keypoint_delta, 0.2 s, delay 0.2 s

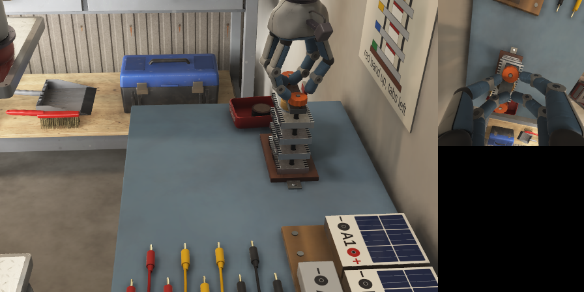R 130 444 882, 0 100 0, -93 0 -37, 28, tips 16 -22 145, 18 22 146, -18 7 141, -18 -9 141. Camera 1455, 1 54 84, 100 -1 0

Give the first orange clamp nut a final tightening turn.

R502482508484501538519501465t502494501i500506501m500519506r500482505
